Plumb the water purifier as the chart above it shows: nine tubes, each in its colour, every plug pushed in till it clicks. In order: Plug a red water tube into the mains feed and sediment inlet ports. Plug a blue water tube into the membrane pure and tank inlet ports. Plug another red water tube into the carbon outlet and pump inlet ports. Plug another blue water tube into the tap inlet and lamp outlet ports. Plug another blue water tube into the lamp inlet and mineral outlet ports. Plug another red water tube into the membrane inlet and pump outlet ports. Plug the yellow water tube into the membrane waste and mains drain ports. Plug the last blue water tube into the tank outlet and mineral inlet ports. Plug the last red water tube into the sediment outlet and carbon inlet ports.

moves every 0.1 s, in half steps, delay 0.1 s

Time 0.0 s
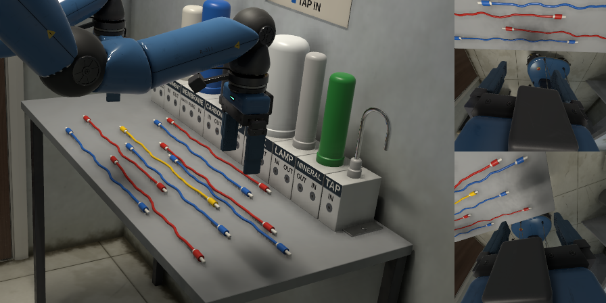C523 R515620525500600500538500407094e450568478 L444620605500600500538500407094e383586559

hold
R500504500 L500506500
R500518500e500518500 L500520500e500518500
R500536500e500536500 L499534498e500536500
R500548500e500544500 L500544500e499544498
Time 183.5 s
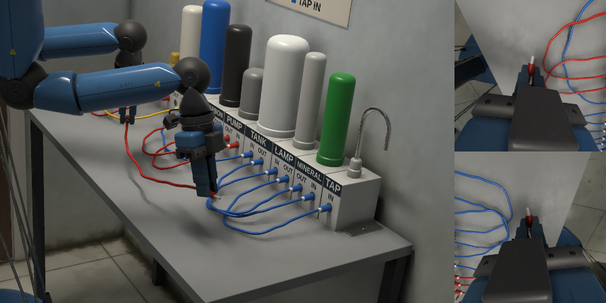C523 R503649552522596485443500418012e411604558 L451649646498597525600501505012e374601647

R469484612502456499500 L487482567502542499500
R459490615500458500500 L478488567500540500500
R456492617501458502500 L476492567500538500500
R456492617503458501500 L477492566502538499500
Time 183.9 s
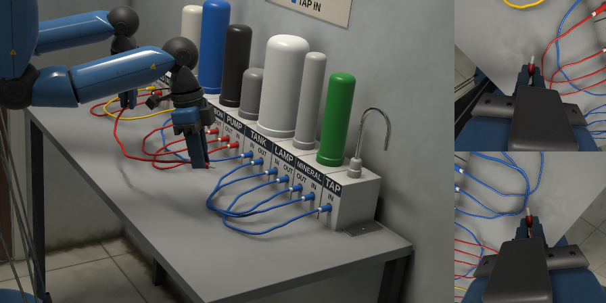C523 R497645576526596493474499403012e407604557 L448645661507597525596500473012e366603650

R458496616503458501500 L484494564502538499500
R462500616501460502500 L489498561501536502500
R469504619501464502500 L498502557501534502500
R475508622501466502500 L508506555502532499500
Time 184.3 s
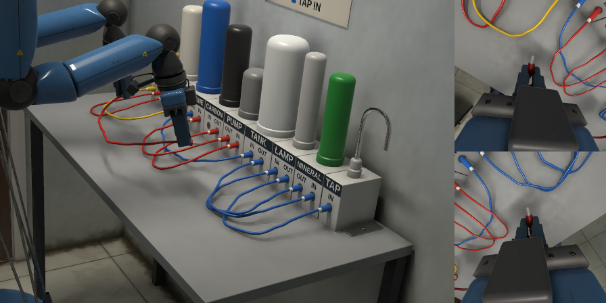C523 R487644602527596501505500400012e408604557 L444644675513597522585500447012e359603651

R478510623503466501500 L514510554502530499500
R479512625502466499500 L516512553500530500500
R478512623500468500500 L515510551500530500500
R479512622501468502500 L515510551500528500500
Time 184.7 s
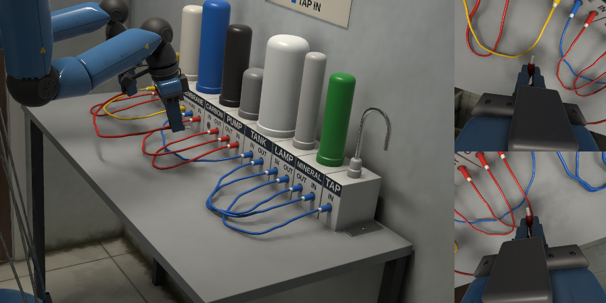C523 R482646628526596508530499405012e415603564 L447646687518597518569500428012e361603653

R488518617503472501500 L522516554500524500500
R501526612503478501500 L529526559500520500500
R526540603501486502500 L545538564502514499500
R545550592 L558548566
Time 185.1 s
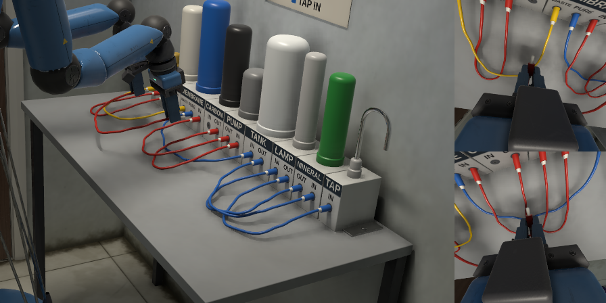C523 R479650654523596513549500413012e423600579 L451650700521597514555500416012e368602657

R551548574502498499500 L559548559
R549540557 L552540547500500500500
R536526535 L535524529
R521512516 L519510512
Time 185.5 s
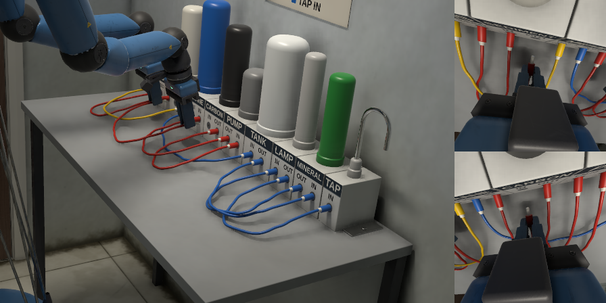C523 R489660671522597513552499414012e433592596 L464661713522597514552500415012e381598666

R509504504 L506502503
L502498499
hold
hold
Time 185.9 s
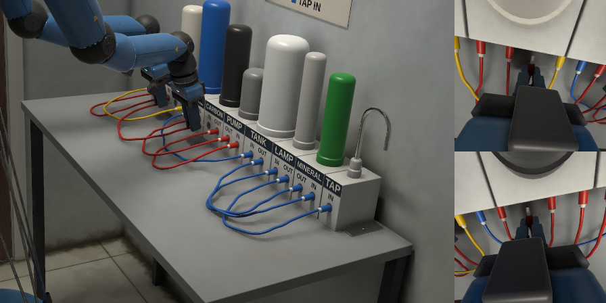C523 R491662673523596514552500414012e436590599 L466662715522597514552501415012e384597667

hold
hold
hold
hold
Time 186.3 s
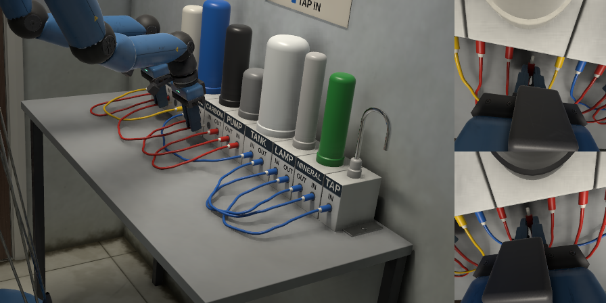C523 R492662673523596514552500414012e436590599 L466662715522597514552501415012e384597667

hold
R504498502 L503500501
R507498505 L506500503
R510500506 L511498507
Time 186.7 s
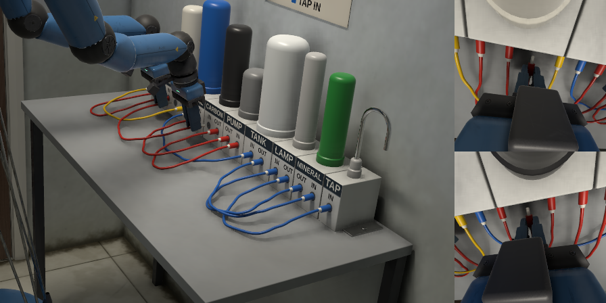C523 R492662673523596514552500414012e436590599 L466662715522597514552501415012e384597668

R513500506 L514498508
R517498509 L517498509
R519498510 L519500510
R520498511 L520498511
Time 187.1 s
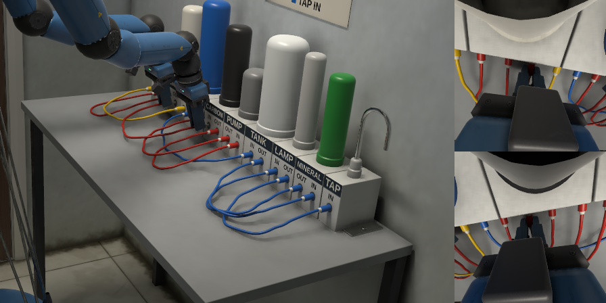C523 R495662675523596513552500414012e439587602 L469662716522597514552500415013e387595669

R524498514 L521498513
R524498514 L522498515
R525498516 L525500516
hold
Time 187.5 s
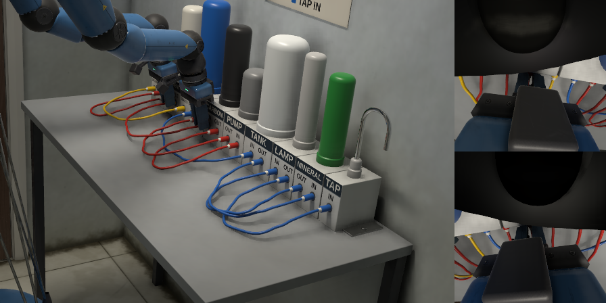C523 R497662676521597513552500415012e442584606 L471662718520597513552500415012e391593672

R515498510 L515498510
R508498507 L508498507
R503498501 L501498502
R499498498 L499498498
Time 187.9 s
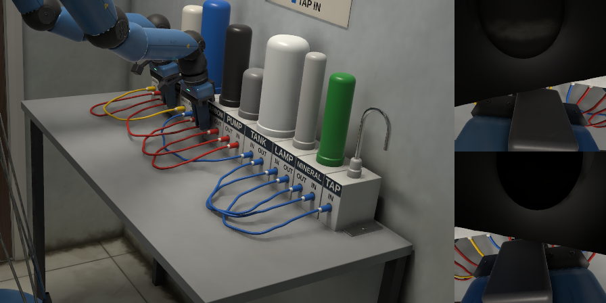C523 R497662676521597513552500414012e442583606 L472662718520597513552500415013e392593672

R496498498 L496498498
R496498498 L496498498
hold
hold
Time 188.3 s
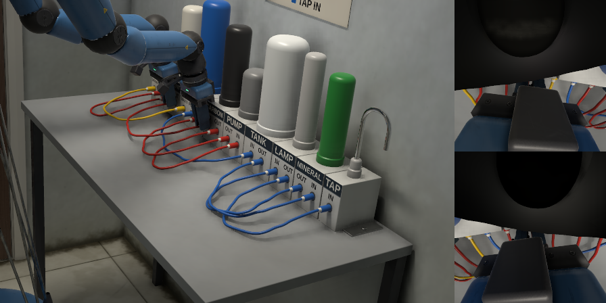C523 R497662676523596514552500414012e441585604 L472662718522597514552501415013e390594671

R496498498500500500514 L496498498500500500514
R496498498500500500510 L496498498500500500509
hold
hold
hold
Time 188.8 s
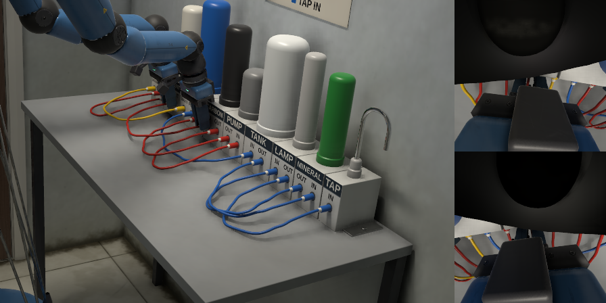C523 R497662676523596514552500414018e441585604 L472662718522597514552501415026e390594671

hold
hold
hold
R495490496 L494490497
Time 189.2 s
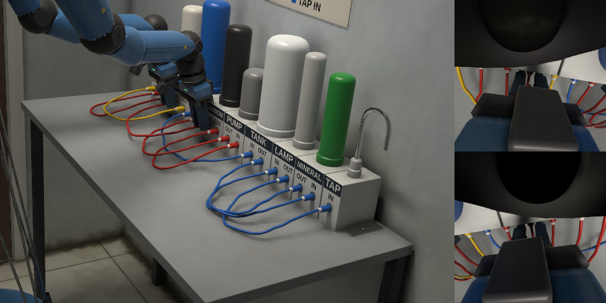C523 R497662676523596514552500414022e440586603 L471662718522597514552501415022e390594671

R485472490 L485472490
R466454480 L468454479
R445438467 L445438467
R426436455 L424436456
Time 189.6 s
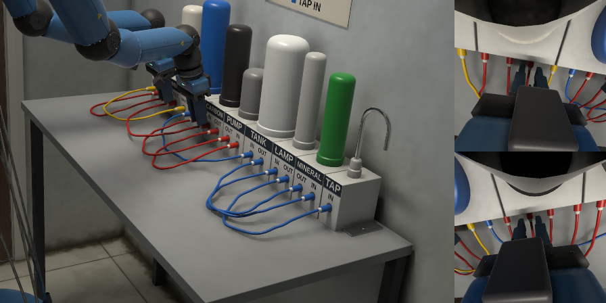C523 R493656674523596514552500414022e437590599 L468657716522597514552500415022e385596668

R413442448 L413442448
R407448445 L408448447
R407450445 L408450447
R422458452 L422458455
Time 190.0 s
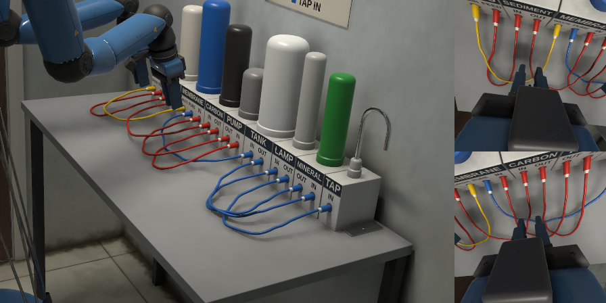C523 R475643663523596514552500414022e424598585 L450643705522596514552500415022e368602658

R445470467 L445470467
R468482479 L468482479
R487494494
L497500499
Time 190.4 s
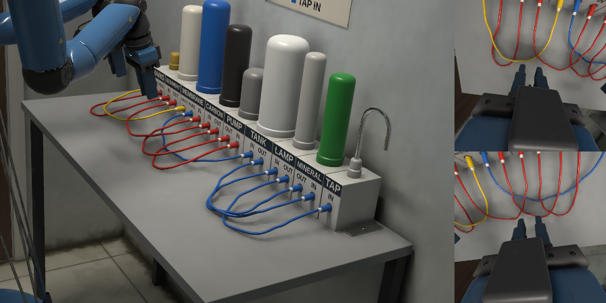C523 R462636655523596514552500414022e418601576 L437636697522596514552501415022e357604652

hold
L500500500
hold
hold
